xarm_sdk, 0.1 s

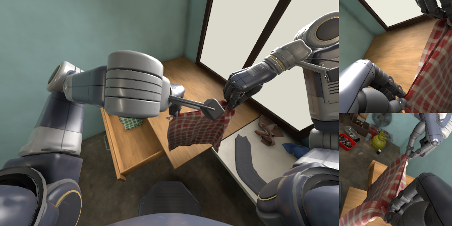R 374 -218 1117, -2 9 -100, -17 98 9, 0, tips 19 41 124, 22 54 127, 4 42 123, -13 47 121, -27 49 110. L 338 -18 1118, 8 -3 -100, -94 34 -9, 0, tips 20 -41 124, 24 -53 127, 5 -39 120, -10 -43 56, -22 -42 51. Base. Head 0 52. Camera 109 -1 1407, 61 0 -79, 0 -100 0
right.set_servo_cartesian([373.8, -218.3, 1116.9, 175.0, -0.1, -170.1])
right.set_gripper_position(0)
right.move_thumb(18.9, 40.6, 124.0)
right.move_index(21.6, 53.7, 126.6)
right.move_middle(3.9, 41.7, 122.9)
right.move_ring(-12.6, 46.8, 121.2)
right.move_little(-27.4, 49.0, 109.6)
left.set_servo_cartesian([338.5, -17.5, 1118.3, -174.9, -0.1, -109.9])
left.set_gripper_position(0)
left.move_thumb(20.4, -40.9, 123.9)
left.move_index(24.1, -53.4, 126.6)
left.move_middle(5.1, -39.2, 120.0)
left.move_ring(-10.5, -42.6, 55.6)
left.move_little(-22.0, -41.8, 50.9)
base.move(0.0, 0.0, 0.0)
head.move(0.1, 51.9)

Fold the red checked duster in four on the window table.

right.set_servo_cartesian([373.7, -218.6, 1117.0, 175.1, -0.1, -170.1])
right.move_thumb(20.0, 75.7, 104.5)
right.move_index(18.2, 26.6, 113.9)
right.move_middle(5.4, 36.5, 119.6)
right.move_ring(-12.6, 46.6, 121.1)
right.move_little(-27.4, 49.8, 109.6)
left.set_servo_cartesian([338.4, -17.3, 1118.3, -174.9, -0.1, -110.0])
left.move_thumb(20.5, -75.8, 104.0)
left.move_index(18.2, -31.1, 116.3)
left.move_middle(4.1, -32.7, 115.3)
left.move_ring(-10.7, -42.9, 55.3)
left.move_little(-21.5, -41.7, 51.2)
